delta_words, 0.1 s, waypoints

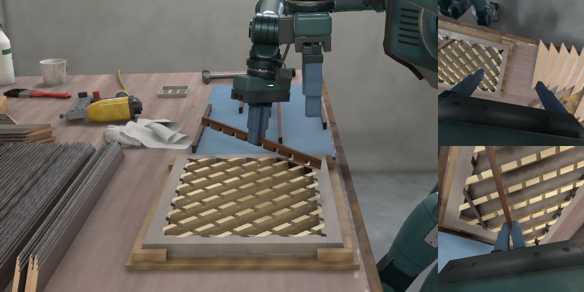R 56 421 1368, -13 99 -8, -80 -16 -58, 8. L 119 249 993, 0 100 1, -8 1 -100, 110. Base. Camera 516, -1 30 95, 100 4 0

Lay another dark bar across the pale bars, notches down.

R left 14 down 10 near 63 tipnear 1 ccw 2 tipleft 1 close 8 L down 1 away 1 ccw 1 B500500500
